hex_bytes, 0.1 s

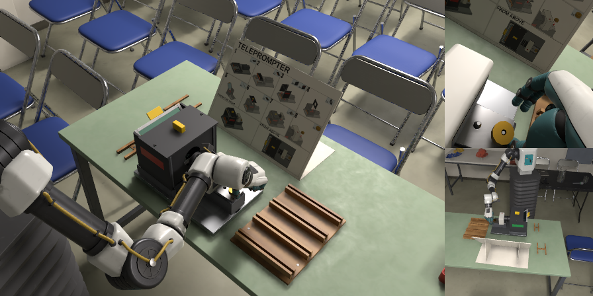R 58 976 851, -15 98 14, 68 0 73, 40, tips 7 21 124, 23 76 125, 7 76 125, -10 41 66, -21 39 60. Base. Camera 1067, 0 69 72, 100 0 0

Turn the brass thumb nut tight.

83C8018108008008008608177F4802800800800800800800800800800800800800800800800
